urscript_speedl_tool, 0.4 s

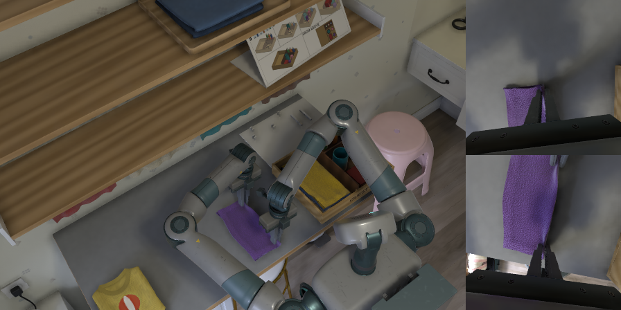R 20 1571 874, -8 100 -5, 82 10 57, 8. L -94 1571 1042, -8 100 -6, 82 9 57, 8. Base. Camera 1588, -7 78 63, 100 8 0

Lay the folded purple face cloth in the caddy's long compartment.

speedl(in_tool([0.000, 0.014, -0.057, -0.01, 0.00, 0.00]), a=5) # right
rq_move(250) # right
speedl(in_tool([0.000, 0.013, -0.059, -0.01, 0.00, 0.00]), a=5) # left
rq_move(239) # left
set_base([0.000, 0.000, 0.000])
